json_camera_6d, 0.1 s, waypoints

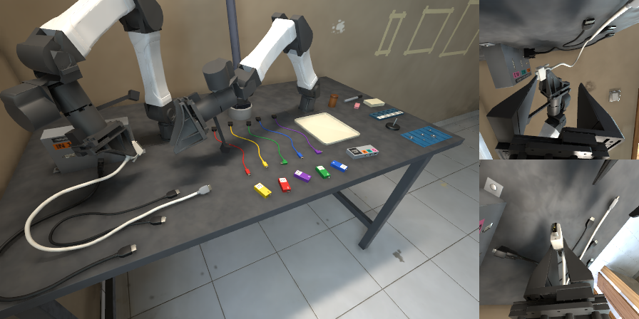R -277 -19 568, 29 79 54, 90 -4 -43, 14. L -163 -35 577, -83 53 -19, 39 30 -87, 75. Camera 437, 3 -78 -62
{"right": {"position": [-0.277, -0.019, 0.568], "rotation": [0.320, -0.607, 0.728, 0.903, -0.038, -0.428], "gripper": 0.014}, "left": {"position": [-0.163, -0.035, 0.577], "rotation": [0.409, 0.793, 0.451, 0.390, 0.295, -0.872], "gripper": 0.075}}

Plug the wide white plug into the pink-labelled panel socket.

{"right": {"position": [-0.296, -0.025, 0.580], "rotation": [0.055, -0.548, 0.835, 0.980, -0.130, -0.150], "gripper": 0.004}, "left": {"position": [-0.163, -0.035, 0.577], "rotation": [0.409, 0.793, 0.451, 0.389, 0.296, -0.872], "gripper": 0.075}}
